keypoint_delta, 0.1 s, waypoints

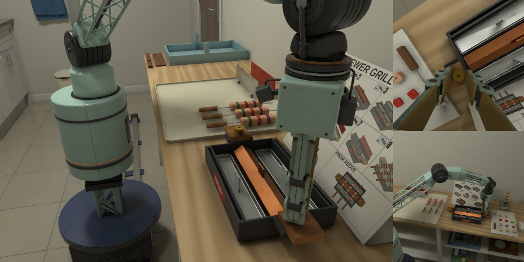R 170 380 454, 0 100 0, 46 0 89, 35. Base. Camera 482, -1 45 89, 100 3 0

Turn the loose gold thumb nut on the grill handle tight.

R500500501526500493473500506 B501500500
